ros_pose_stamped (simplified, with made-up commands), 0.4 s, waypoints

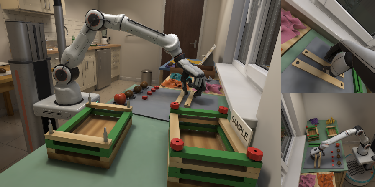R 791 52 47, 0 0 -100, 98 -21 0, 29, tips 21 41 176, 33 92 178, 9 92 178, -14 57 94, -30 56 84. Base. Camera 689 -908 347, -18 93 -32, 98 20 4
pose: {position: {x: 0.7914, y: 0.0523, z: 0.0465}, orientation: {x: 0.776, y: 0.630, z: -0.003, w: 0.001}}
gripper: {position: 0.0292}
thumb: {thumb_x: 0.0213, thumb_y: 0.0414, thumb_z: 0.1764}
index: {index_x: 0.0335, index_y: 0.0921, index_z: 0.1782}
middle: {middle_x: 0.0089, middle_y: 0.0917, middle_z: 0.1779}
ring: {ring_x: -0.0137, ring_y: 0.0571, ring_z: 0.0938}
little: {little_x: -0.0302, little_y: 0.0556, little_z: 0.0842}
base: {forward: 0.0000, left: 0.0000, turn_left: 0.000}

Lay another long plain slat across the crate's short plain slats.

pose: {position: {x: 0.7914, y: 0.0518, z: 0.0278}, orientation: {x: 0.776, y: 0.631, z: -0.002, w: 0.000}}
thumb: {thumb_x: 0.0212, thumb_y: 0.0415, thumb_z: 0.1764}
index: {index_x: 0.0335, index_y: 0.0913, index_z: 0.1782}
middle: {middle_x: 0.0088, middle_y: 0.0910, middle_z: 0.1779}
ring: {ring_x: -0.0138, ring_y: 0.0572, ring_z: 0.0933}
little: {little_x: -0.0299, little_y: 0.0555, little_z: 0.0841}
base: {forward: 0.0000, left: -0.0001, turn_left: 0.000}
